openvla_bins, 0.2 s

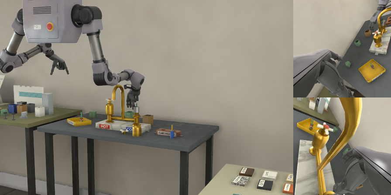R -102 63 2480, 0 99 15, -32 -14 94, 70, tips 12 7 125, 25 93 126, 5 93 125, -11 40 66, -27 38 60. L -615 -174 2630, 0 99 14, -85 8 -52, 71, tips 15 12 123, 26 -105 125, 5 -44 74, -11 -40 66, -27 -38 59. Base. Camera 561, 0 -99 -14

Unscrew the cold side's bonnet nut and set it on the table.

136 130 113 128 128 128 199 130 127 128 128 128 128 128 128 128 128 128 128 128 128 128 128 128 128 128 128 128 190 128 128 128 128 128 128 128 128 128 128 128 128 128 128 128 128 128 128
